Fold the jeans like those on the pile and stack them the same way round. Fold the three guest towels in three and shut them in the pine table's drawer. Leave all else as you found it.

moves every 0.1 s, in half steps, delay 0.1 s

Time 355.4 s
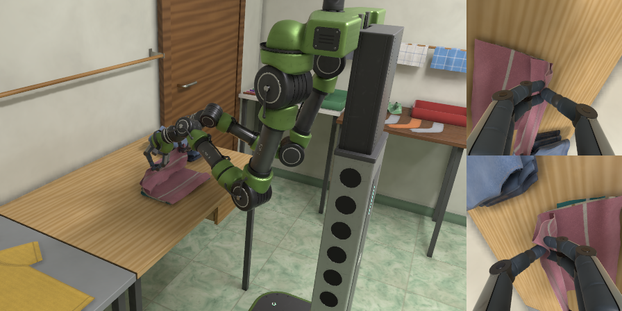C524 R450676657465592518571538441000t500494641i512507644m488506644e562660625 L428676612465592517411462523000t500504641i512493645m488493644e519660539

R539534480505500509500 L537534479505500509500
R539534480505500509500 L537532479505500509500
R539534480505500509500 L537534481505500509500
R537534481505500509500 L539534480504500507500
R537534481504500507500 L539534480504500507500
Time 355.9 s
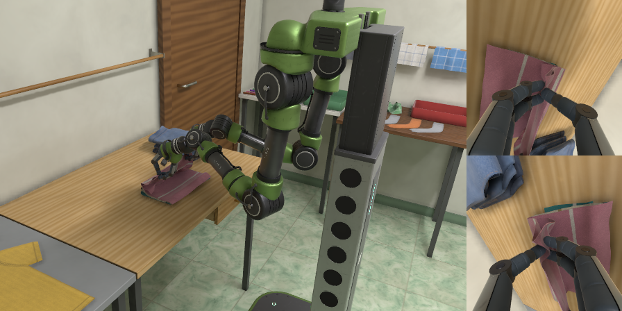C524 R457683654460589521569544442000t500494641i512507644m488506644e575662623 L435682609460589520413456522000t500504641i512493645m488493644e528662530

R537534481504500507500 L539534480504500507500
R537532481504500507500 L539532480504500507500
R539532480 L537532481503500505500
R537530481503500505500 L535530480503500505500
R532526484 L531526482
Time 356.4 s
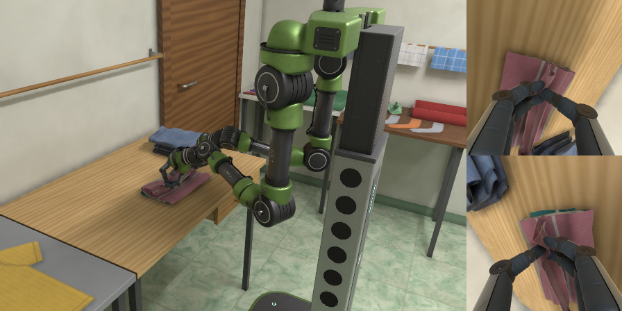C524 R464690650455587523566549444000t500494641i512507644m488506644e586662622 L442689605455587522415451521000t500504641i512493645m488493644e535662522

R525520487502502504500 L527520486502500504500
R520514490 L520514490
hold
R507504496
hold
